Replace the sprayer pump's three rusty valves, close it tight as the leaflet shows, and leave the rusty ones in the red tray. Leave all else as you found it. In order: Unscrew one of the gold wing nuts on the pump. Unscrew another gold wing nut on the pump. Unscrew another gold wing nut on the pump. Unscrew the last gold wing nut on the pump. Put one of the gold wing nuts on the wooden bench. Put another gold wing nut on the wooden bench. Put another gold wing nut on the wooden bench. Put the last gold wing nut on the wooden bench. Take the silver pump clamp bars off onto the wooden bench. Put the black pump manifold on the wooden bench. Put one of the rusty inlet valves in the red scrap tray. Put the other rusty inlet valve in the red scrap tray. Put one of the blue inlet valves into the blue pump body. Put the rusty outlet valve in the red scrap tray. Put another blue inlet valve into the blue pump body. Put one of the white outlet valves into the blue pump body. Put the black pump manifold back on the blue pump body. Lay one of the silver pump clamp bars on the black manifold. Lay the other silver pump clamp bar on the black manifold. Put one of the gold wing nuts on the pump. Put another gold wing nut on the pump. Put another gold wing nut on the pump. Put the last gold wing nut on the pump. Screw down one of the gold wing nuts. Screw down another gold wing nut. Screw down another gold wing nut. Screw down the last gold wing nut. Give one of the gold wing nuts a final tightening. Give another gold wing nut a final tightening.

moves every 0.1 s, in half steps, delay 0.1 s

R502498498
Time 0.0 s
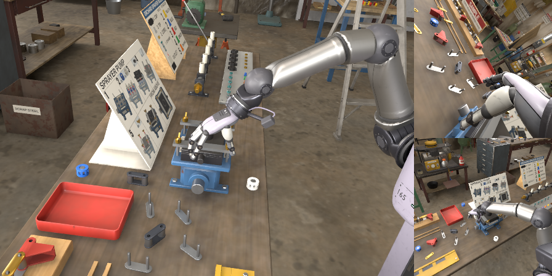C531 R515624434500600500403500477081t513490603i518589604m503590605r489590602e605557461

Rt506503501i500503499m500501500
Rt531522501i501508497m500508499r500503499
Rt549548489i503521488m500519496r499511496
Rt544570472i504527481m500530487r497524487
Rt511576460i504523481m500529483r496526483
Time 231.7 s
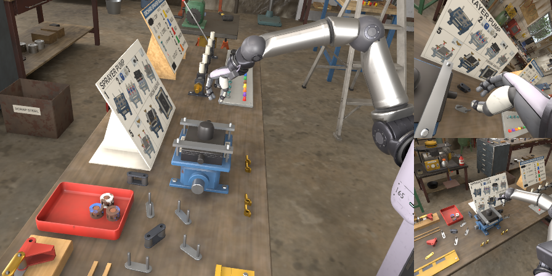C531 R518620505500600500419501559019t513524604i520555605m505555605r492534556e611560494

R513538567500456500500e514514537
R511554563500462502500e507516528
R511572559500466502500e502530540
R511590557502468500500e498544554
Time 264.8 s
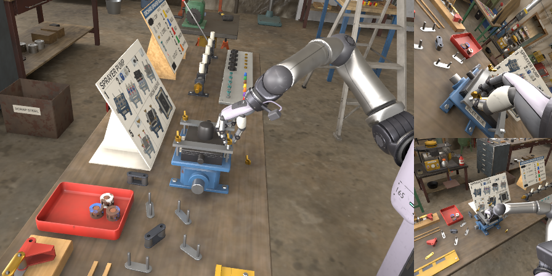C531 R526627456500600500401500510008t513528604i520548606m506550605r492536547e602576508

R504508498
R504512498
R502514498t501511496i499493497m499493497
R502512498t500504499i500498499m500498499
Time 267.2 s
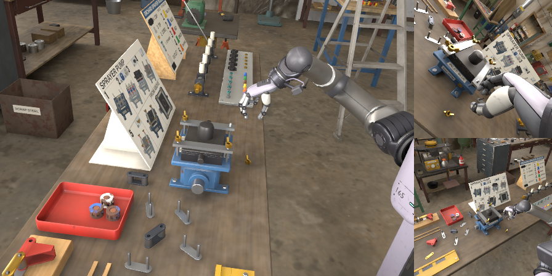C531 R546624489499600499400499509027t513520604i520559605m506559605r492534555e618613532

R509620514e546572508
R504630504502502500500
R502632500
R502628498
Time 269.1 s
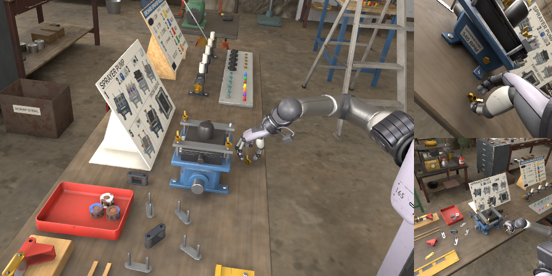C531 R547664492500600500400500508026t513520604i520558605m506559605r492534555e631633534

Rt500503501i500494500m500495500
Rt500503501i500494500m500495500
Rt500503500i500494500m500495500
R500500498t500505500i500494500m500495500
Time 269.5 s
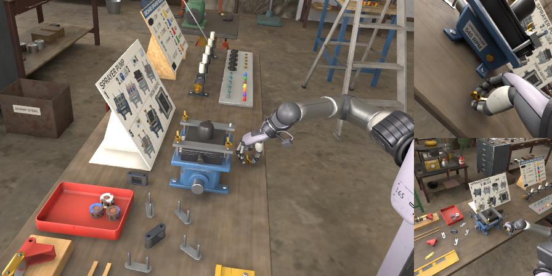C531 R548667492500600500400500508015t513524605i520551606m506552605r492534555e632633534

Rt500501500i500494500m500499500
Rt500507498i499497498m500498498
Rt501514495i498495497m499495497r500500498
Rt502517494i498494497m499493497
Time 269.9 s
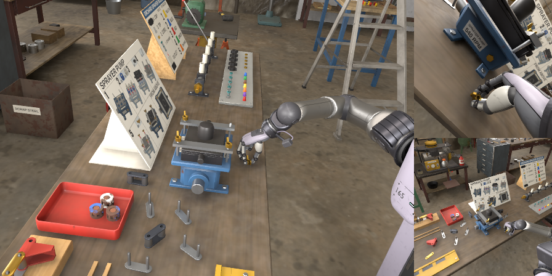C531 R547667492500600500400500508011t513525605i520547606m506550605r492534555e632633534

Rt502512496i499495498m499495498r500500498
Ri499494498m500494498r500500498
Rr500500498
Ri498493497r500500498
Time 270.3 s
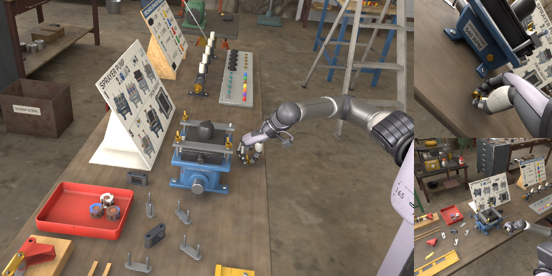C531 R548667492500600500400500508009t513528604i520548606m505550605r492534553e632633534

hold
Rt501512496m500494497r500500498
Rt501513496r500500498
hold
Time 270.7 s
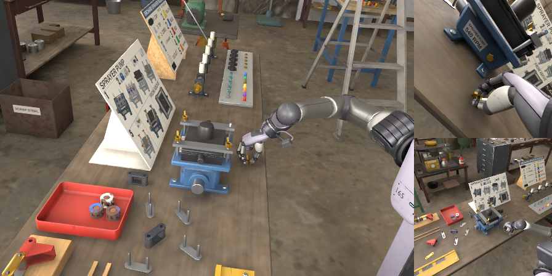C531 R547667492500600500400500508009t513527604i520547605m505550605r492534551e632633534

Ri499493497r500501498
Rt502514495e502488502
Rm499493497e500474504
Rt502515495r500501499e500462506
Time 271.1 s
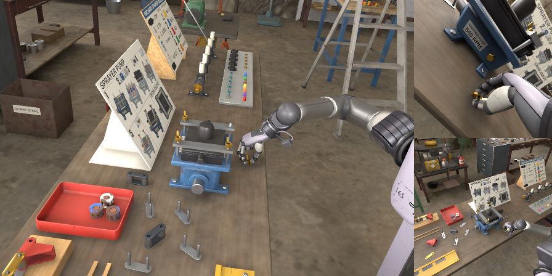C531 R547667492500600500400500508009t512527604i520547605m505550605r492535548e632633534

Re502458508
Ri498492497e500460506
Re498464504
Rt502515495e498464504
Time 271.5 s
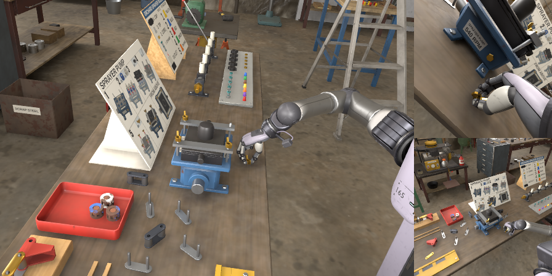C531 R548667492500600500400500508008t513528604i520547605m504549605r492536547e632627535

Ri498491497m500492497e500466504
Re500468504
hold
hold
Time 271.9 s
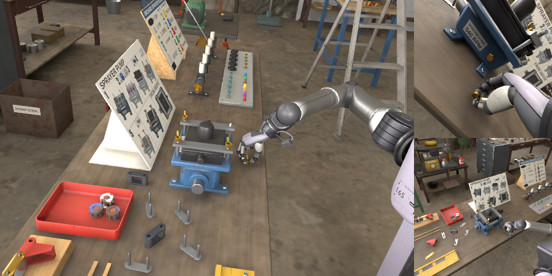C531 R548667492500600500400500508008t513528604i520547605m504549605r492536547e632621535

hold
hold
hold
hold
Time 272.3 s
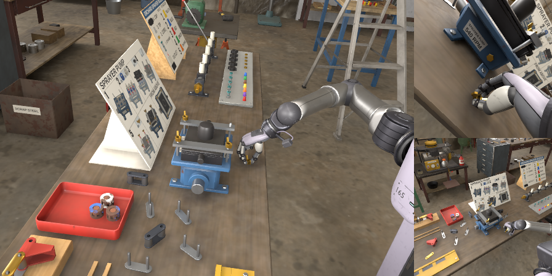C531 R547667492500600500400500508008t513528604i520547605m504549605r492536547e632620535

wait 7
R500460498
R500422498
R500390498
R502378498
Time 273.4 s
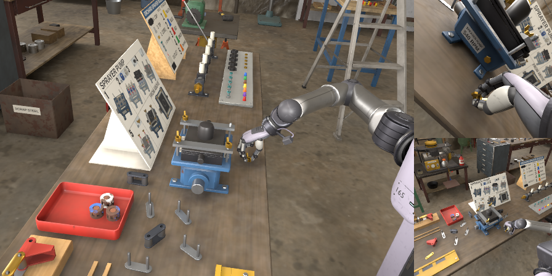C531 R547662492499600500400499508008t513528604i520547605m504549605r492536547e632620535

R502374498
R502372498
R502372498
R498374496
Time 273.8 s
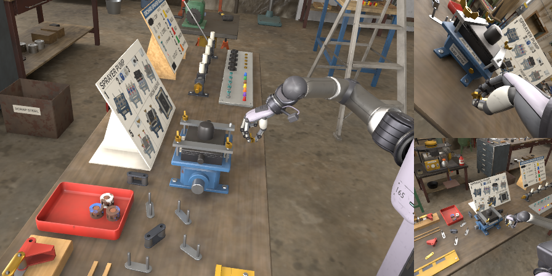C531 R547643492499600500400499508008t513528604i520547605m504549605r492536547e629619535

R484388493
R465408486
R433438477500502498500
R407466468
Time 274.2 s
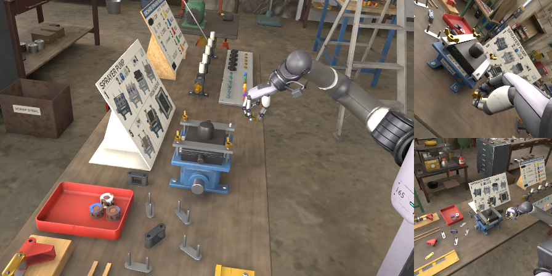C531 R546626491500600500400500508008t513528604i520547605m504549605r492536547e621615533

R405498468
R421520472500502500500
R453530482500502502500
R476526491
